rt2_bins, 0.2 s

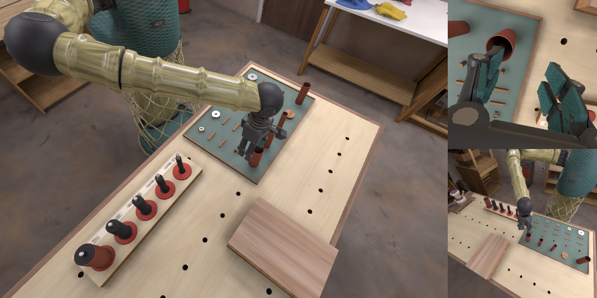R 850 -51 1068, -1 -1 -100, 19 -98 0, 59. Base. Camera 1072 -382 1697, -37 35 -86, 63 78 4

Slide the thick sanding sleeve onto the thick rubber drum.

0 129 152 122 129 127 137 120 128 128 128
